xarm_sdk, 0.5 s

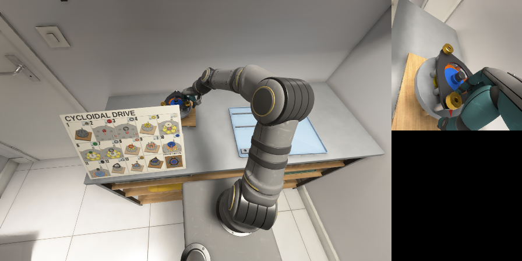R 533 131 132, 0 -1 -100, 66 75 0, 26, tips 12 13 104, 13 67 106, 5 37 62. Base. Head -6 57. Camera 10 152 690, 55 -6 -83, -10 -99 0
arm.set_servo_cartesian([532.9, 130.7, 131.9, -179.8, 0.2, 138.4])
arm.set_gripper_position(274)
arm.move_thumb(12.2, 13.0, 104.1)
arm.move_index(12.6, 66.7, 105.5)
arm.move_middle(5.0, 36.6, 62.0)
base.move(0.0, 0.0, 0.0)
head.move(-5.9, 56.6)

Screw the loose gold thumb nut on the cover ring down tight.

arm.set_servo_cartesian([530.1, 104.6, 131.9, -179.7, 0.1, 138.4])
arm.set_gripper_position(260)
arm.move_thumb(12.2, 12.9, 104.1)
arm.move_index(12.6, 63.3, 104.5)
arm.move_middle(4.7, 36.1, 62.3)
base.move(0.0, -0.1, 0.0)
